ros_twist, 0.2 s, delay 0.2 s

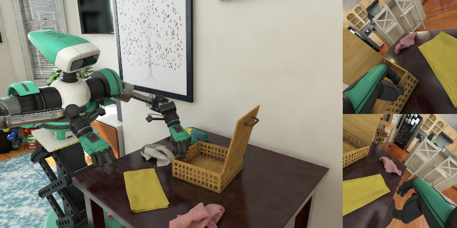R 543 -144 886, 9 8 -99, 100 1 9, 40, tips 15 19 124, 23 74 125, 6 74 125, -10 40 66, -22 39 59. L 594 183 811, 9 -3 -100, -93 35 -9, 0, tips 14 -41 124, 17 -58 125, 5 -53 124, -10 -43 56, -22 -42 51. Camera 1264 -603 1352, -63 71 -32, 75 66 -3

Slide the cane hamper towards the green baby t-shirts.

right_twist: {linear: {x: 0.000, y: 0.000, z: 0.000}, angular: {x: 0.00, y: 0.00, z: 0.00}}
right_gripper: {position: 0.040}
right_thumb: {thumb_x: 0.000, thumb_y: 0.000, thumb_z: 0.000}
right_index: {index_x: 0.000, index_y: 0.000, index_z: 0.000}
right_middle: {middle_x: 0.000, middle_y: 0.000, middle_z: 0.000}
right_ring: {ring_x: 0.000, ring_y: 0.000, ring_z: 0.000}
right_little: {little_x: 0.000, little_y: 0.000, little_z: 0.000}
left_twist: {linear: {x: 0.000, y: 0.000, z: 0.000}, angular: {x: 0.00, y: 0.00, z: 0.00}}
left_gripper: {position: 0.000}
left_thumb: {thumb_x: 0.000, thumb_y: 0.000, thumb_z: 0.000}
left_index: {index_x: 0.000, index_y: 0.000, index_z: 0.000}
left_middle: {middle_x: 0.000, middle_y: 0.000, middle_z: 0.000}
left_ring: {ring_x: 0.000, ring_y: 0.000, ring_z: 0.000}
left_little: {little_x: 0.000, little_y: 0.000, little_z: 0.000}
